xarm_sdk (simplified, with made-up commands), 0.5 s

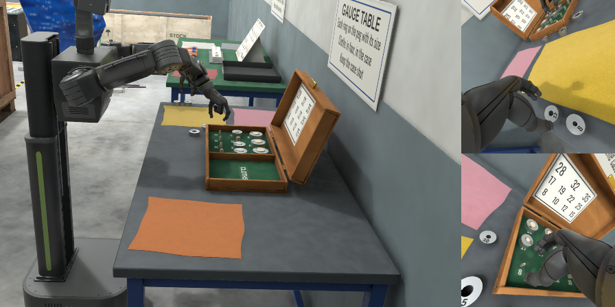R 554 52 88, 1 1 -100, 93 -38 0, 43, tips 13 11 104, 20 67 105, 6 67 105, -9 34 54, -18 34 49. L 416 464 66, 0 0 -100, -82 57 0, 50, tips 13 -8 105, 20 -71 105, 5 -70 105, -8 -34 56, -18 -33 50. Base. Camera 471 -1783 703, 7 92 -39, 100 -5 7
right.set_servo_cartesian([554.2, 52.1, 88.2, 179.8, -0.5, 67.9])
right.set_gripper_position(458)
right.move_thumb(12.5, 11.1, 104.3)
right.move_index(20.4, 67.3, 105.5)
right.move_middle(5.6, 67.1, 105.2)
right.move_ring(-8.5, 34.3, 54.4)
right.move_little(-17.9, 33.7, 49.1)
left.set_servo_cartesian([416.4, 464.1, 65.7, -180.0, -0.2, -124.9])
left.set_gripper_position(529)
left.move_thumb(12.9, -7.9, 104.9)
left.move_index(19.9, -70.9, 105.4)
left.move_middle(5.3, -70.4, 105.3)
left.move_ring(-8.3, -33.6, 55.5)
left.move_little(-17.5, -33.0, 49.7)
base.move(0.0, 0.0, 0.0)

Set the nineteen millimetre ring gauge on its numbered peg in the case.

right.set_servo_cartesian([480.5, 58.1, 85.4, 179.9, 0.1, 47.1])
right.move_thumb(12.2, 10.8, 104.3)
right.move_index(20.4, 67.0, 105.5)
right.move_ring(-8.5, 33.9, 55.2)
right.move_little(-18.0, 32.7, 50.0)
left.set_servo_cartesian([416.4, 464.3, 65.8, -180.0, -0.2, -124.9])
left.set_gripper_position(531)
left.move_thumb(13.0, -7.6, 104.9)
left.move_index(19.9, -71.2, 105.4)
left.move_middle(5.3, -70.6, 105.3)
left.move_ring(-8.3, -33.6, 55.6)
left.move_little(-18.0, -33.1, 49.1)
base.move(-0.1, 0.0, 0.0)
